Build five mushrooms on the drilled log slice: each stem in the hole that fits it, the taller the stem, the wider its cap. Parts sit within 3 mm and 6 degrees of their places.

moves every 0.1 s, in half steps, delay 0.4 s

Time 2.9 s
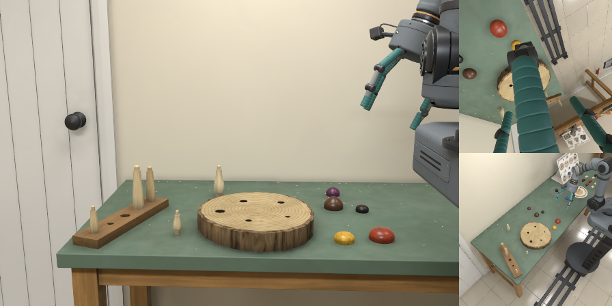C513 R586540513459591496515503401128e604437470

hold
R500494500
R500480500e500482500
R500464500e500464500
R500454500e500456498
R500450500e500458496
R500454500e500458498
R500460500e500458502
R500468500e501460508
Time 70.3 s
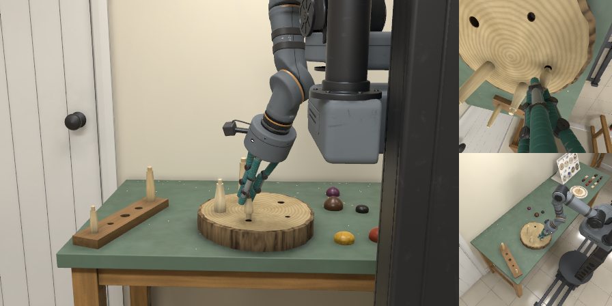C513 R514589522470589535555546430012e534465506

R500510500
R500510500
R500510500
R500512500
R500512500
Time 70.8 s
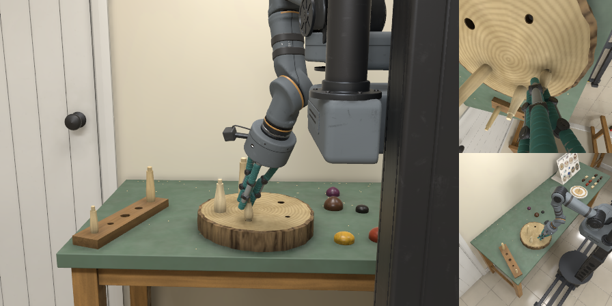C513 R514592522470589535555546430012e533469507

R502510498500500498500
hold
hold
R500500498498500500532
R498498500
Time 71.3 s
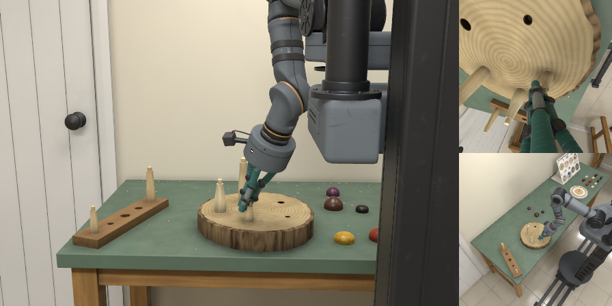C513 R514594522470588536555547431002e533471508

R498494502
R498492502
R498488502
R500482502
R500476500
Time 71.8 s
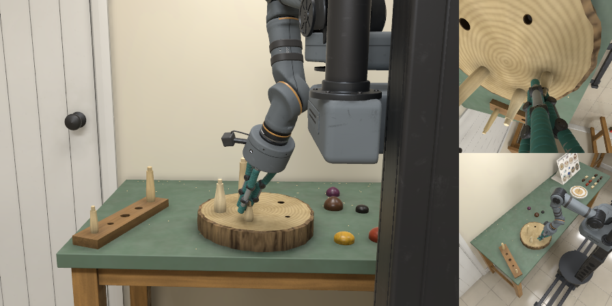C513 R513594522470589535555546431011e533471508

R500476498
R500484500
hold
hold
hold
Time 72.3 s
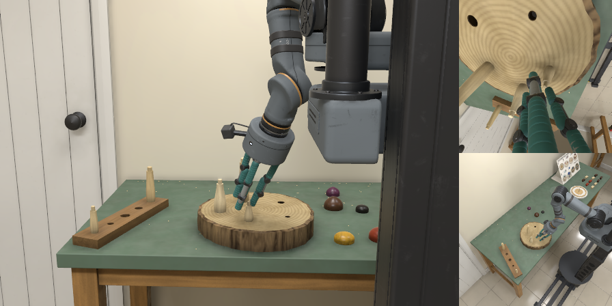C513 R513590523470589535555546431034e533467507

R494482500502498500500
R484466499502496502500
R458462497502494504500
R434468497504492506500
R413476497507488507500
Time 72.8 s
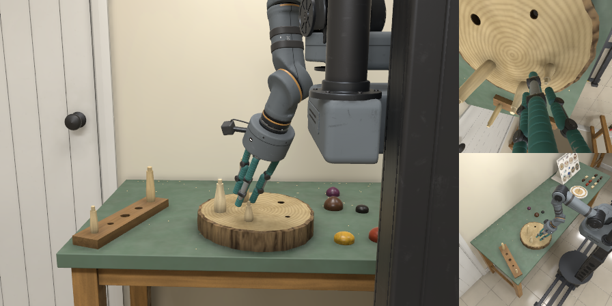C513 R513588523470589535555546431034e533464506

R405486496509486507500
R401494496509484509500
R399498496509484511500
R400500498509484511500
R401504496509484509500
